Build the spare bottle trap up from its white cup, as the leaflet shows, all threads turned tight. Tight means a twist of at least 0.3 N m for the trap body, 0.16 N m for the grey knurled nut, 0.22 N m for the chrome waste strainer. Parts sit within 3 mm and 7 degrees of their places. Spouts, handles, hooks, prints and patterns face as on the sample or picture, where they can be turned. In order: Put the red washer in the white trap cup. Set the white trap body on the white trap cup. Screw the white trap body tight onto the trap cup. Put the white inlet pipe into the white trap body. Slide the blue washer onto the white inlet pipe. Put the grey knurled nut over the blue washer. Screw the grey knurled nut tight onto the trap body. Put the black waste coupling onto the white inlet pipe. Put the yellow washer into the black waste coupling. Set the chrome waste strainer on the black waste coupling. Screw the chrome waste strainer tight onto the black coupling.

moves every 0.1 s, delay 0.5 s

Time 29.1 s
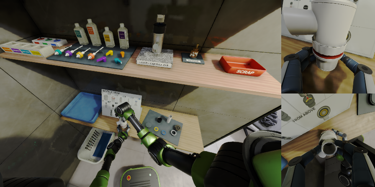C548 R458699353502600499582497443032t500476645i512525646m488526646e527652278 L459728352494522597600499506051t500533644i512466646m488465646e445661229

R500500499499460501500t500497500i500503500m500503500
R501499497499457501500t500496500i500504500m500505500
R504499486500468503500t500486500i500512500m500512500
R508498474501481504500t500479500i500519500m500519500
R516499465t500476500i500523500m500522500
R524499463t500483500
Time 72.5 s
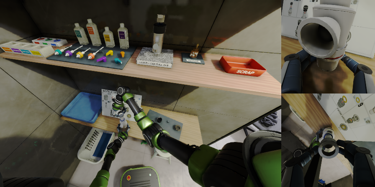C548 R458677353500600500572500569044t500469645i512529646m488531646e520640296 L459728352494522597600500506050t500534645i512467646m488466646e445661229

R501518500
R501517500
R501518499
R500519499
R500520499
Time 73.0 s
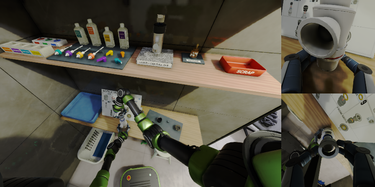C548 R459683353501600501572499569044t500469645i512529646m488531646e520641294 L459728352494522597600500506050t500534645i512467646m488466646e445661229

R500518500
R501515500
R501513500
R501511499500503500500
R500508500500517500500
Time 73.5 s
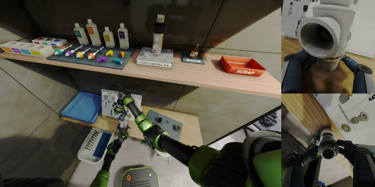C548 R459690353501600501572499569044t500469645i512529646m488531646e521641294 L459728352494522597600500506050t500534645i512467646m488466646e445661229

R500504500501534501500
R501502500501552501500
R501501501501564501500
R501500501501571501500
R500500501501573501500
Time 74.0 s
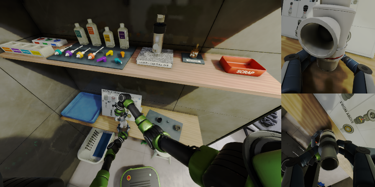C548 R459696353501600501574499568044t500469645i512529646m488531646e521642293 L459728352494522597600500506050t500534645i512467646m488466646e445661229

R500500500501569502500
R499500500502561502500
R499500501502542502500
R499500501502524501500
hold
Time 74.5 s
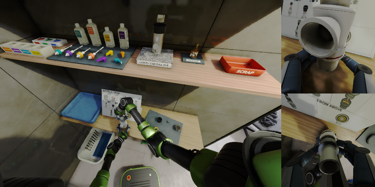C548 R459697353502600501600498500043t500469645i512529646m488531646e527650283 L459728352494522597600500506050t500534645i512467646m488466646e445662230

R499500500
hold
hold
R500500500
hold
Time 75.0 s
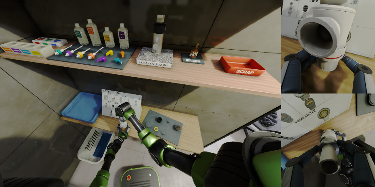C548 R459697354501600501580500439043t500469645i512529646m488531646e528652277 L459728352494522597600500506050t500534645i512467646m488466646e444662230

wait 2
R500500500500499500500t500510498i500492498m500490498
R500500500500496500500t500504499i500496499m500496499
R500500500500480500500t500499500i500501500m500501500
R500500499500462500500t500498500i500502500m500502500
R499500499499447500500t500497500i500503500m500503500
R501500499499443500500t500496500i500504500m500504500
R511498500499457501500t500489500i500510500m500510500
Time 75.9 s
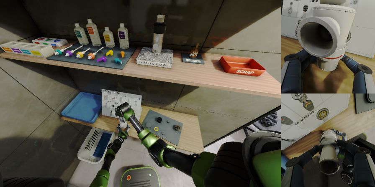C548 R459697353501600501579500438044t500470645i512530646m488532646e528652277 L459728352494522597600500506050t500534645i512467646m488466646e444662230

R521498500499475502500t500480500i500518500m500517500
R523498506t500481500i500519500m500517500
R520499511t500485500m500512500
R518500518t500492500i500507500
R521500522t500496500
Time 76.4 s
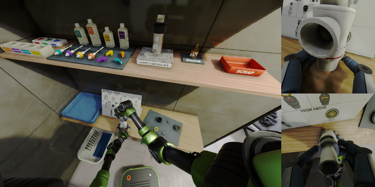C548 R459697353502600501599498488052t500465645i512534646m488536646e527650282 L459728352494522597600500507050t500534645i512467646m488466646e445661230

R527500518500500500500
R533500509t500502500
R534500496t500504500
R532501484t500506501
R523501473t500506501
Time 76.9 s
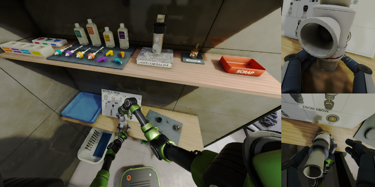C548 R467697357500600500600500503096t500440645i512553646m488553646e530650285 L459728352494522597600500506050t500534645i512468646m488466646e445661230

R513501465t500505501
R498502463t500504501
R484502466
R472501476t500498500
R465500488t500495499
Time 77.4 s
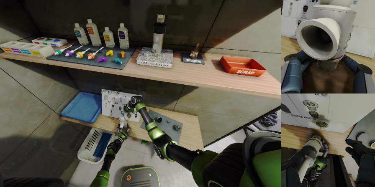C548 R478697358500600501600500502094t500442645i512554646m488554646e536653281 L459728351494521597600500506050t500534645i512468646m488466646e444661229

R464500503t500493499
R468500516t500493499
R477499526t500494499
R489499532t500496499
R503499533t500498500
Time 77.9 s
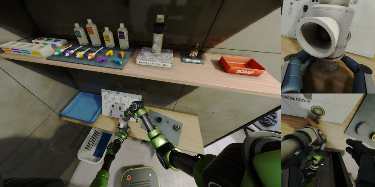C548 R476697347500600500600500503086t500451646i512554646m488554646e537656275 L459728352494522597600499506050t500534645i512467646m488466646e444662230

R515499531t500501500
R525500522t500504501
R532500511t500506501
R534500496t500507501
R532501484t500507501
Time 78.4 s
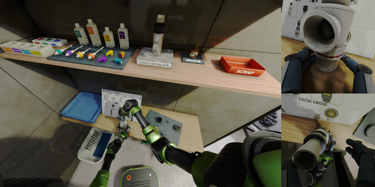C548 R466698354500600500600500504096t500440645i512554646m488554646e531651283 L459728352494522597600500506050t500534645i512468646m488466646e445661230

R523501473t500506501
R512501465t500504500
R497501463t500502500
R484500466t500499500
R473500476t500497500
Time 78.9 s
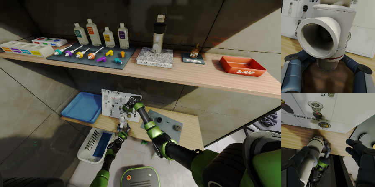C548 R477697359500600501600500503092t500444645i512554646m488554646e535652283 L459728351494521597600500506050t500534645i512467646m488466646e444661229

R466500488t500495500
R465500503t500493499
R468500515t500492499
R476500521t500492499
R485500521
